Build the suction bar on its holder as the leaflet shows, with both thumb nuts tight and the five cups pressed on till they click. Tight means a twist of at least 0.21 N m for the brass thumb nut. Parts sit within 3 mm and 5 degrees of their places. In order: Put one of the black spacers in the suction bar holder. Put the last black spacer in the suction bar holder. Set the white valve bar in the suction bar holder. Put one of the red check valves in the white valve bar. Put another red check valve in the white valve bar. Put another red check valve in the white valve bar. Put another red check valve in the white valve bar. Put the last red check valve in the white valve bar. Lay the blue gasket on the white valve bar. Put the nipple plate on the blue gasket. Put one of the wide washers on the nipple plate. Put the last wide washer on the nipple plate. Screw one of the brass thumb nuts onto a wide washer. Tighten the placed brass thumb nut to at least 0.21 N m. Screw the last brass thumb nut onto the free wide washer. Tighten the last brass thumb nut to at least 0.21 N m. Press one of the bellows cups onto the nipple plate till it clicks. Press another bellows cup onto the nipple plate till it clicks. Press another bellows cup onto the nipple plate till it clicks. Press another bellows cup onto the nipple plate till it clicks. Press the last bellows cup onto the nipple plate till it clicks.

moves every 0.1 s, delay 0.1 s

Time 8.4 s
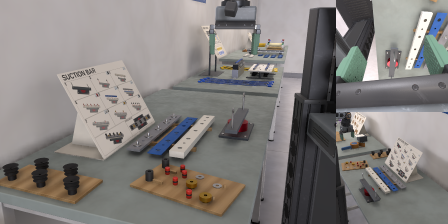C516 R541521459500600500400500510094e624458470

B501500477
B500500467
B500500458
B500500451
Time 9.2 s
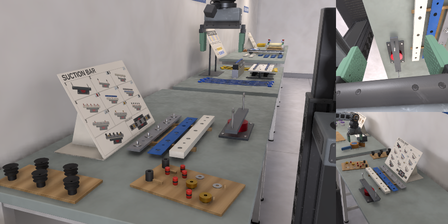C516 R537521483500600500405500532094e621458475

B500500422
B500500420
B500500418
R500500501 B500500419
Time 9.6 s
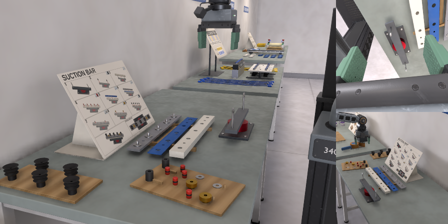C516 R539521508500600500415500553094e619458481

B500500419
B500500421
B500500423
B500500429
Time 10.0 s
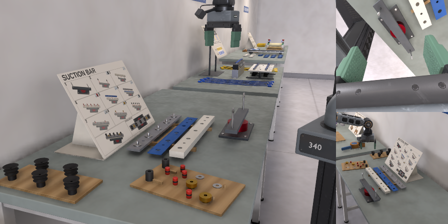C516 R547522533500600500430500572094e618458488

B500500434
B500500441
R499500499 B500500448
B500500455
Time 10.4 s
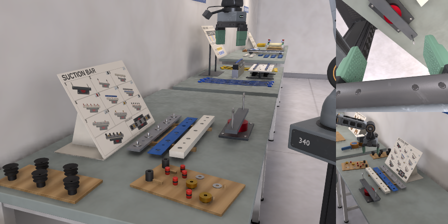C516 R558522551500600500446500584094e618458493

B500500464
B500500474
B500500484
R499500499
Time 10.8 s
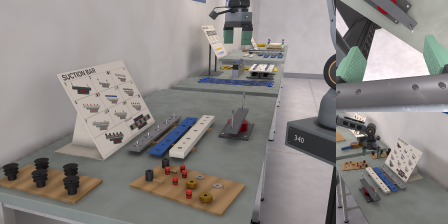C516 R565522561500600500456500590094e619458496

hold
hold
hold
R495494494500501500460 B500500500
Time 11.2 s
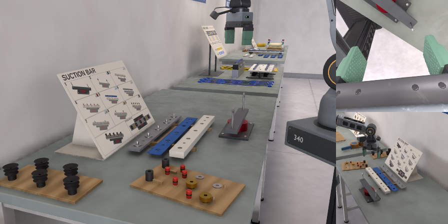C516 R566522561500600500457500590094e619458496

R489490485500502500460
R479503472500504500460
R471521461500505500500
R466530456500506500460
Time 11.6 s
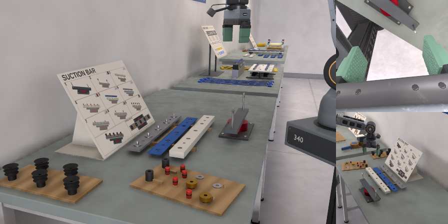C516 R561520555500600500460500592087e619458494

R466531455500506501460
R465533454499506501467
R465533455499506500500
R465534454500507500500
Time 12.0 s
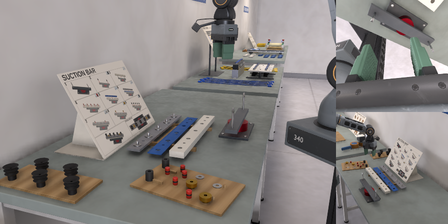C516 R546534535500600500468500595051e615458492

R466535454500507501500
R466535454499507501500
R466535455499507501500
R465536455500507501500
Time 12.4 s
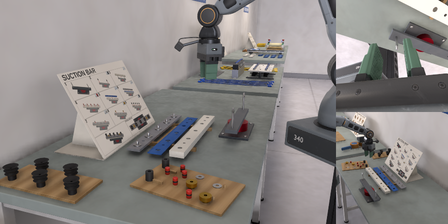C516 R532549516501600500478500598036e604461490

R465536455500507500500
R466536457499506500500
R466538457499506501500
R466538457500506501500
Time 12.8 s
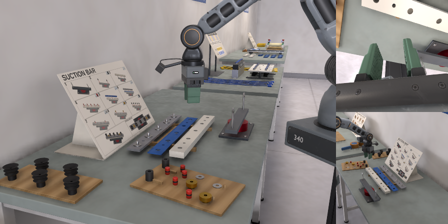C516 R517564496501600500488500599036e588469487

R467538457500506501500
R470539461499506501500
R475538467499506501500
R484532480
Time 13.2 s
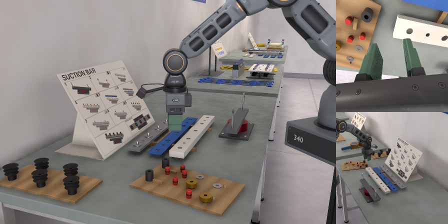C516 R504581478501600500497500600036e573482480

R492524491
R497513498
R499505500
hold
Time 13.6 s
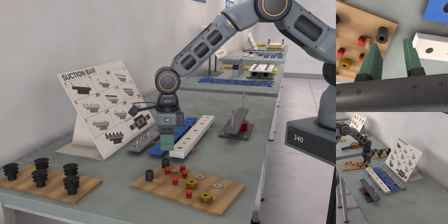C516 R499591473500600500500500600036e567489477

hold
R498502492
R496505485500500499500
R497512488
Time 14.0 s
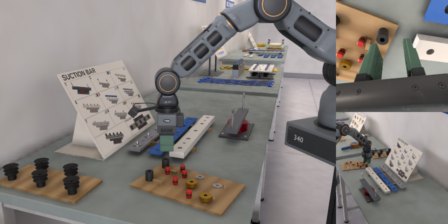C516 R499592471500600500500500600036e567490476

R499519496
R500520500
R500517500
R500510500
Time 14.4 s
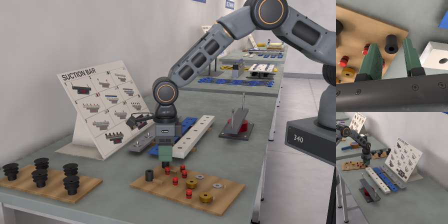C516 R498598468501600500500500600036e564495474

hold
R500500500
R500500500500500500464
hold
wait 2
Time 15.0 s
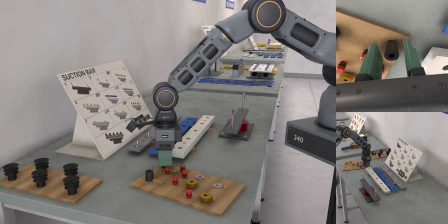C516 R498601468501600500500500600036e563496474

hold
hold
hold
hold
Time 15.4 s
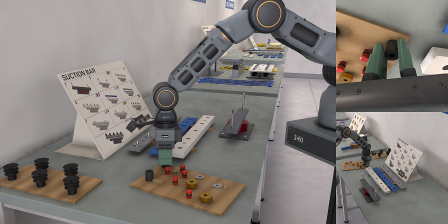C516 R498601468501600500500500600021e563496474

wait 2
R500487501
R503474504
R512465517
R522463531
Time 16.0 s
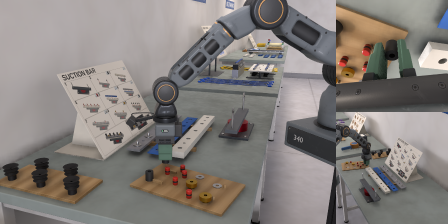C516 R499596469501600500500500600020e565493475

R529463541
R532466545
R534470547
R535473549
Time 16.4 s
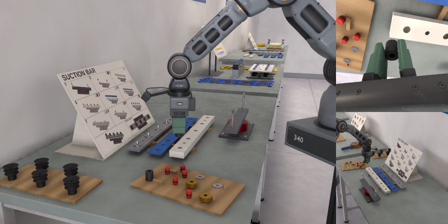C516 R510580485500600500500500600020e577478483

R536476551
R536479552
R537483552
R537488553501499500500
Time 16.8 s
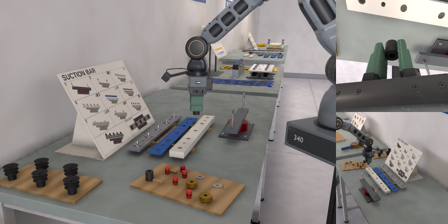C516 R525569506500600499500501600020e591468491

R538492554
R539495555
R538496554
R538497554
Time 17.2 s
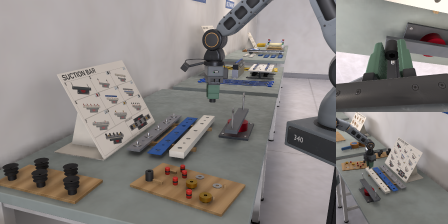C516 R543565532500600499499501600020e603463499

R538496554
R538495554
R538494555
R537493554
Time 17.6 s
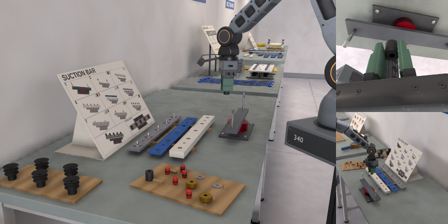C516 R557563552500600499499501600020e607463504

R538491555
R538491554
R535494550
R531498544
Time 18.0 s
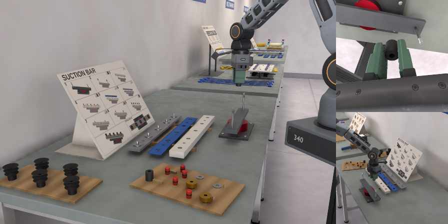C516 R574560575500600499499501600020e611465513

R521507530
R509515514
R502512504
R500504501
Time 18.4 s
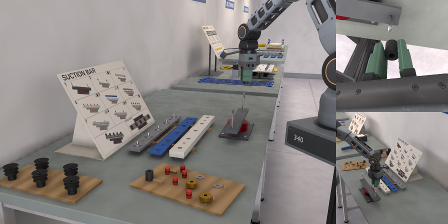C516 R583563588500600500499500600020e613470521

hold
hold
R500501500
R500503500
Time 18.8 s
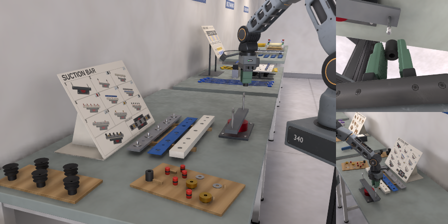C516 R583563588500600500499500600020e613470522

R499504499
R498505499
R498505498
R499506498
